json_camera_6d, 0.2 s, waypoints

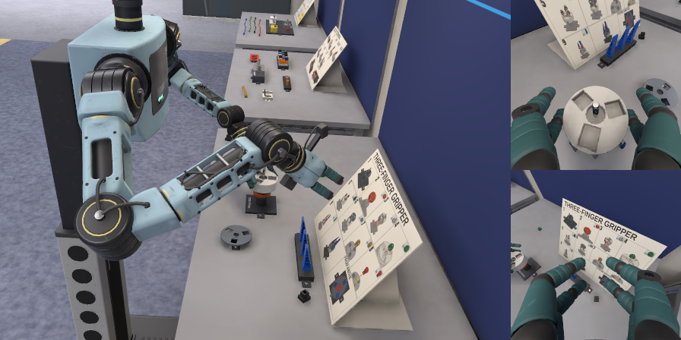R 151 28 965, 58 35 74, 60 43 -68, 27, tips 19 -22 131, 19 22 131, -19 21 131, -19 -22 131. L 30 19 1411, 49 86 -14, -72 31 -63, 110, tips 19 63 131, 19 -63 131, -19 -52 134, -19 51 134. Base. Camera 837, 6 -86 -50
{"right": {"position": [0.151, 0.028, 0.965], "rotation": [0.558, -0.829, -0.038, 0.597, 0.432, -0.675], "gripper": 0.027, "thumb": [0.019, -0.022, 0.131], "index": [0.019, 0.022, 0.131], "middle": [-0.019, 0.021, 0.131], "ring": [-0.019, -0.022, 0.131]}, "left": {"position": [0.030, 0.019, 1.411], "rotation": [0.495, -0.405, -0.769, -0.715, 0.312, -0.625], "gripper": 0.110, "thumb": [0.019, 0.063, 0.131], "index": [0.019, -0.063, 0.131], "middle": [-0.019, -0.052, 0.134], "ring": [-0.019, 0.051, 0.134]}, "base": [0.000, 0.000, 0.000]}

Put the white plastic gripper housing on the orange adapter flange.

{"right": {"position": [0.150, 0.027, 0.965], "rotation": [0.557, -0.829, -0.038, 0.597, 0.433, -0.675], "gripper": 0.027, "thumb": [0.019, -0.022, 0.130], "index": [0.019, 0.022, 0.131], "middle": [-0.019, 0.021, 0.131], "ring": [-0.019, -0.022, 0.131]}, "left": {"position": [0.030, 0.021, 1.413], "rotation": [0.485, -0.418, -0.768, -0.715, 0.315, -0.624], "gripper": 0.110, "thumb": [0.019, 0.063, 0.131], "index": [0.019, -0.063, 0.132], "middle": [-0.019, -0.037, 0.136], "ring": [-0.019, 0.037, 0.135]}, "base": [0.000, 0.000, 0.000]}
